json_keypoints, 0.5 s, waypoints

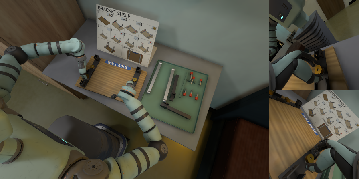R 487 -123 48, -1 -2 -100, 93 36 -1, 32, tips 12 17 104, 19 62 106, 6 62 105. L 449 190 48, 0 1 -100, 79 61 1, 32, tips 13 -17 104, 19 -62 106, 5 -62 105. Base. Camera 235 -331 833, 31 22 -92, 46 -89 -5
{"right": {"points": [487.4, -121.5, 168.1, 462.3, -132.7, 48.5, 510.8, -113.9, 47.8], "thumb": [12.2, 17.4, 104.4], "index": [19.5, 62.3, 105.6], "middle": [5.6, 61.8, 105.0]}, "left": {"points": [449.2, 189.3, 168.2, 470.2, 206.3, 48.4, 428.7, 174.4, 48.0], "thumb": [12.9, -16.8, 104.4], "index": [19.5, -61.9, 105.8], "middle": [5.2, -61.7, 105.3]}, "base": [0.0, 0.0, 0.000]}

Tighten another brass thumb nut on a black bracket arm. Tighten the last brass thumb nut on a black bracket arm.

{"right": {"points": [487.1, -122.7, 169.1, 482.1, -149.5, 49.4, 492.0, -98.1, 48.9], "thumb": [12.3, 17.1, 104.4], "index": [19.5, 61.3, 105.6], "middle": [5.6, 61.9, 105.0]}, "left": {"points": [448.9, 190.2, 167.9, 446.4, 217.1, 48.0, 452.4, 164.7, 47.7], "thumb": [12.9, -17.0, 104.5], "index": [19.4, -61.7, 105.8], "middle": [5.1, -61.1, 105.3]}, "base": [-0.1, 0.5, 0.000]}
